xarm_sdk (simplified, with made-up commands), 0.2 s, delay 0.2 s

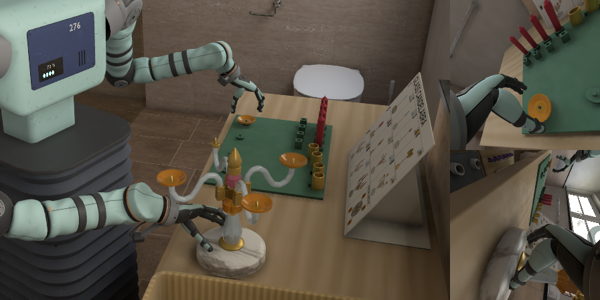R 468 35 36, 80 14 -59, -12 99 8, 79, tips 3 -6 103, 13 87 104, 3 85 105. L 199 602 60, 0 0 -100, -67 -74 0, 72, tips 13 3 105, 20 -82 105, 6 -82 105. Base. Camera 1036 -834 818, -47 74 -48, 84 55 2
right.set_servo_cartesian([468.3, 35.1, 36.0, 172.5, 53.8, -179.4])
right.set_gripper_position(838)
right.move_thumb(2.5, -6.0, 103.2)
right.move_index(12.8, 87.5, 104.0)
right.move_middle(2.7, 84.7, 105.5)
left.set_servo_cartesian([199.2, 601.7, 60.0, 179.8, -0.1, -42.1])
left.set_gripper_position(760)
left.move_thumb(12.6, 3.1, 104.5)
left.move_index(20.0, -81.6, 105.2)
left.move_middle(5.6, -81.5, 105.4)
base.move(0.0, 0.0, 0.0)

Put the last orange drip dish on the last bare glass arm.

right.set_servo_cartesian([468.5, 34.2, 29.5, 173.2, 53.3, -179.0])
right.set_gripper_position(827)
right.move_thumb(12.5, -6.2, 104.5)
right.move_index(17.8, 85.5, 105.1)
right.move_middle(3.1, 84.4, 105.4)
left.set_servo_cartesian([201.0, 601.3, 30.0, 179.8, 0.0, -42.2])
left.set_gripper_position(757)
left.move_middle(5.5, -80.8, 105.4)
base.move(0.1, -0.1, 0.0)
